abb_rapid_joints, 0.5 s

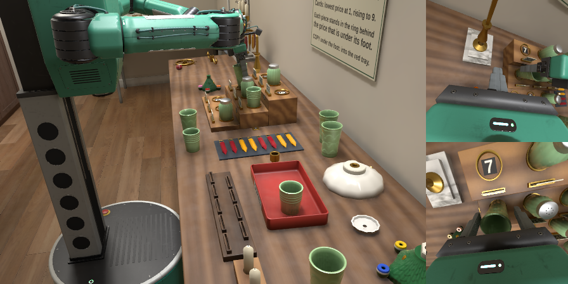R joints 86 -9 -93 68 77 -84 79, 597 194 894, 17 0 -99, -1 -100 -1, 77. L joints 97 83 -109 126 -122 40 -122, 560 358 944, 66 -26 -70, -9 -96 27, 0. Torso joints 598. Base. Camera 295 -1222 1313, 10 89 -46, 99 -14 -6
T_ROB_R: MoveAbsJ [85.6,-9.3,-93.0,68.2,77.1,-83.9,79.3], vmax, fine, tool0;
T_ROB_R: g_MoveTo 77.2;
T_ROB_L: MoveAbsJ [96.8,82.6,-108.7,125.7,-121.7,39.6,-121.7], vmax, fine, tool0;
T_ROB_L: g_MoveTo 0.0;
Set_torso [598.3];
Set_base [0.0,0.0,0.0];

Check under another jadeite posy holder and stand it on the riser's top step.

T_ROB_R: MoveAbsJ [88.9,-7.6,-89.5,70.2,79.2,-87.7,78.1], vmax, fine, tool0;
T_ROB_L: MoveAbsJ [96.9,82.6,-108.6,125.7,-121.8,39.6,-121.7], vmax, fine, tool0;
T_ROB_L: g_MoveTo 1.0;
Set_base [-0.1,-0.1,0.0];
